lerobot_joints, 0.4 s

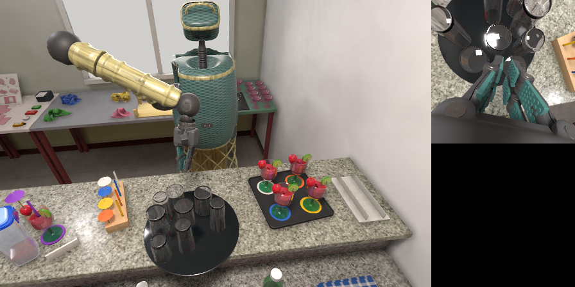R joints 144 34 55 129 -78 -71 103, 594 -99 1323, 36 -14 -92, -36 -93 1, 12. Torso joints 808. Base. Camera 1281 -12 1954, -79 4 -61, 7 100 -2
{"j1.pos": 143.9, "j2.pos": 33.8, "j3.pos": 55.0, "j4.pos": 128.5, "j5.pos": -77.8, "j6.pos": -70.5, "j7.pos": 102.9, "grip.pos": 11, "t1.pos": 808.3, "forward.pos": 0.0, "left.pos": 0.0, "turn_left.pos": 0.0}

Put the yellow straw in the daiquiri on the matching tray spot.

{"j1.pos": 143.8, "j2.pos": 33.7, "j3.pos": 55.0, "j4.pos": 128.4, "j5.pos": -77.8, "j6.pos": -70.6, "j7.pos": 102.9, "grip.pos": 11, "t1.pos": 808.3, "forward.pos": 0.1, "left.pos": 0.0, "turn_left.pos": -8.0}
